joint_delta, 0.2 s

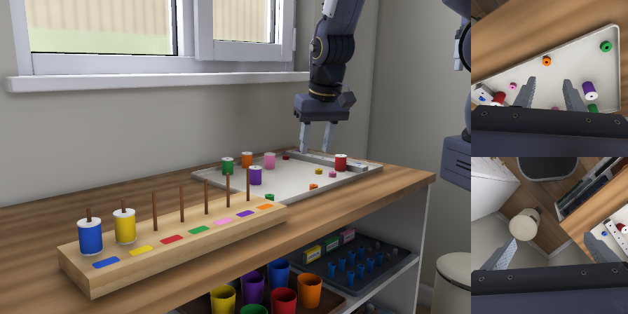R joints -45 27 -9 101 -13 64 43, 377 -10 292, 0 0 -100, 0 100 0, 110. L joints 52 16 6 129 -32 10 -11, 304 419 111, 25 3 -97, -13 99 0, 44. Torso joints 541. Base. Camera -527 665 289, 97 -8 -23, -8 -100 0

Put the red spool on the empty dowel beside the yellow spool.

L376543467475453513542500 B500500500
